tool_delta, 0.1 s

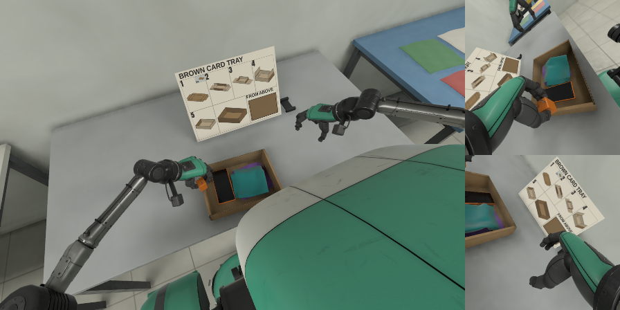R 251 627 464, 0 100 0, -75 0 66, 72, tips 15 4 124, 24 90 125, 6 90 125, -10 40 66, -21 39 60. L -133 675 297, 1 100 1, -81 1 -58, 23, tips 15 -28 124, 24 -65 125, 6 -66 125, -10 -42 56, -22 -42 51. Base. Camera 1601, -3 86 51, 100 4 0

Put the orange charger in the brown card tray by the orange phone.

R500500500500500500501t500499500i500500500m500499500r500500500l500500500 L530486500500500512486t502483495i499510497m500509496r500500500l500500500 B500500500
